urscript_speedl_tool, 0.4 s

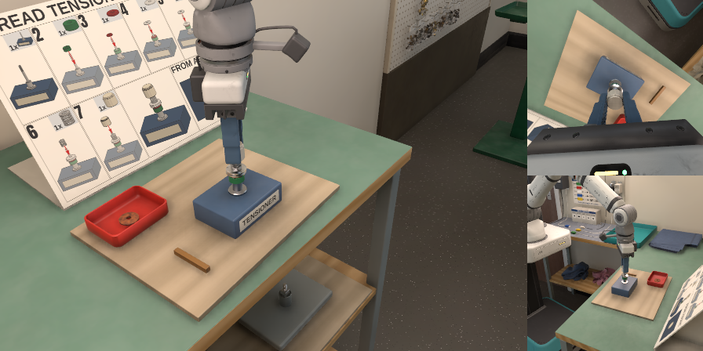R -54 340 557, 0 100 0, -5 0 -100, 24. Camera 457, -2 57 82, 100 4 0

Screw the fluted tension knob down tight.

speedl(in_tool([0.000, 0.000, 0.001, 0.00, 0.00, 0.00]), a=5)
rq_move(162)
